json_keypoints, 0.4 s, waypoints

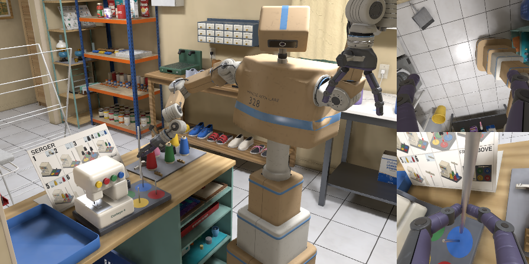R 415 -488 164, 57 -54 -62, -82 -43 -38, 3, tips 0 -8 145, 0 11 146. L 328 460 614, 0 0 -100, 0 -100 0, 126, tips 0 75 146, 0 -74 147. Base. Camera 1229 897 906, -60 -71 -37, -76 65 -2
{"right": {"points": [346.3, -423.0, 237.9, 423.9, -483.0, 167.9, 405.4, -492.7, 159.3], "thumb": [0.0, -8.2, 144.9], "index": [0.0, 11.0, 145.7]}, "left": {"points": [328.5, 460.6, 734.0, 328.2, 387.4, 614.0, 328.2, 533.5, 613.9], "thumb": [0.0, 74.6, 146.0], "index": [0.0, -74.1, 146.5]}, "base": [0.0, 0.0, 0.000]}

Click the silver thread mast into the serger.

{"right": {"points": [412.1, -404.5, 254.1, 498.2, -461.9, 192.5, 485.0, -476.8, 191.2], "thumb": [0.0, 18.9, 127.6], "index": [0.0, -30.0, 115.7]}, "left": {"points": [328.8, 460.8, 733.8, 328.6, 387.6, 613.9, 328.6, 533.7, 613.7]}}
